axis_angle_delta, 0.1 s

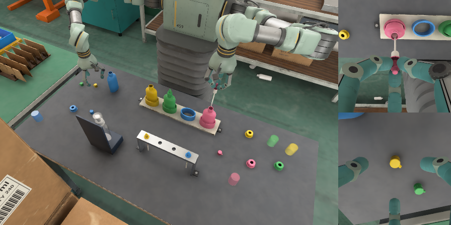R 407 -406 60, 0 0 -100, 66 -75 0, 77, tips 0 -47 147, 40 23 147, -41 23 147. L 385 238 273, 0 0 -100, 51 -86 0, 7, tips 0 12 145, 10 -5 145, -10 -5 145. Base. Camera 1011 325 861, -56 -26 -79, -43 90 1

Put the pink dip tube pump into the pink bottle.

right position: 0.0 0.0 0.0; thumb: 0.0 0.0 0.0; index: 0.0 0.0 0.0; middle: 0.0 0.0 0.0
left position: -0.1 0.0 -1.9; gripper: 0.0; thumb: 0.0 -0.6 -0.3; index: -0.9 0.6 -0.5; middle: 0.8 0.5 -0.5
base: 0.0 0.0 0.0
